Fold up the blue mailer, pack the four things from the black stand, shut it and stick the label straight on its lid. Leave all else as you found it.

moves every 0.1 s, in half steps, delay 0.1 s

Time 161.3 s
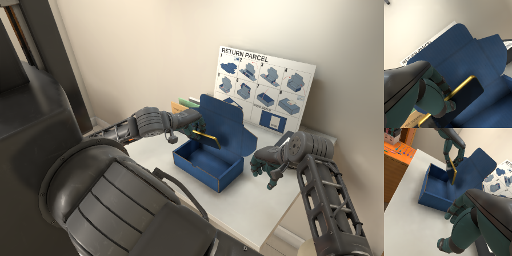C535 R542647386497600505456494590041t515519624i521575626m504575626r487575622e545606275 L499641438531591529434543438003t516464624i521444625m504446625r487450622e381638415

L523564483518500480500e482512471
L511570496522500475500e469510469
L504564501518500480500
L502548502513500485500
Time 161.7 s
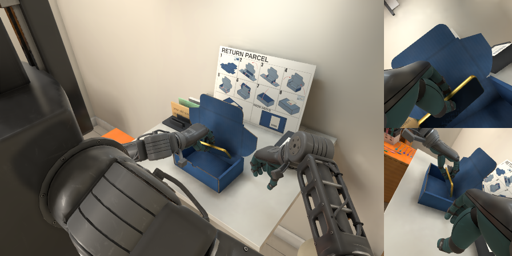C535 R542647386497600505456494590041t515519624i521575626m504575626r487575622e545606275 L506652434542582539440557444003t516464624i521444625m504446625r487450622e380641408

L503536504508500490500
L503532504507500493500t498485495i500510497m500502499
L502522502504500497500t499495499i500503499m500501500r500501500
L500510500498498502500t500501500i500499500m500499500r500499500
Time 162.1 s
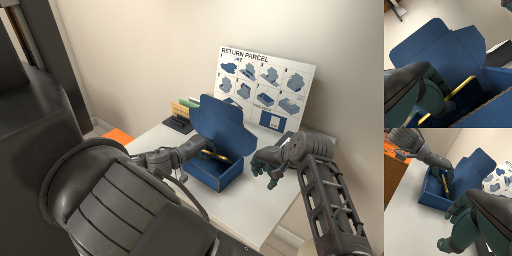C535 R542647386498600505456494590041t515519624i521575626m504575626r487575622e545606275 L506661435548575545445566449003t516464624i521445626m504446625r487450622e378642404

L500500502496496503500t500502500i499496500m500497500r500497500
L500498502494496503500t500498499i500499500m500499500r500500499
L500500500495496505500t500500499i500498500m500498500r500499500
L500500500495496505500t500504499i500494500m500493500r500492500
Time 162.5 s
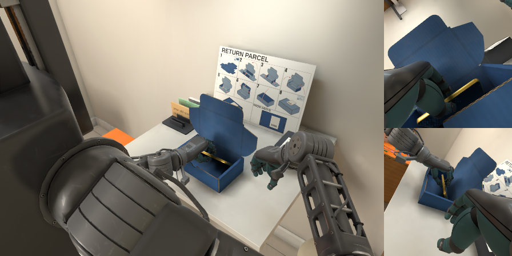C535 R542647386498600505456494590041t515519624i521575626m504575626r487575622e545606275 L506662435546577545445564446009t516467625i521442626m504444625r487447622e379642403

L500498500497496505500t500509500i500491500m500490500r499486500
L500500500497498505500t499507500i500494500m500493500r500488500
L500504500493498507500t499509500i500493500m500492500r500490500
L500508500490498510500t499507499i500495500m500494500r501494500
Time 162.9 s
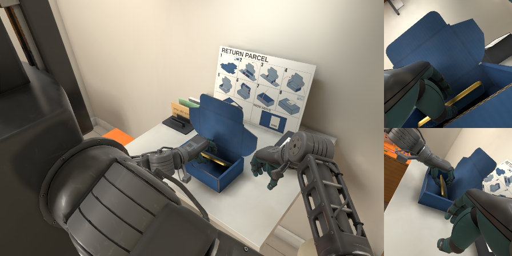C535 R542647386498600505456494590041t515519624i521575626m504575626r487575622e545606275 L506662435543579543444561443024t516475624i521435625m504436625r487436622e380643403

L500512500488498511500t499508499i500494500m500493500r500494500
L500516498488500513500t500508499i500494500m500494500r500494500
L495518497486500513500
L495516495486500513500t500504500i500496500m500497500r500496500
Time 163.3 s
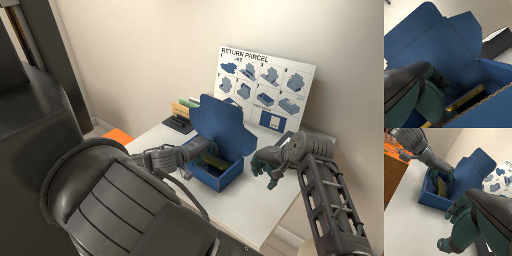C535 R542647386498600505456494590041t515519624i521575626m504575626r487575622e545606275 L506665434536585538441552438041t515484623i521429626m504428625r487428622e382643403

L493504493490500510500t500501500i500498500
L495486493493502507500t500499501
L495454495t500497501e505496515
L494430503t500494501i500501500m500501500r500502500e506494519
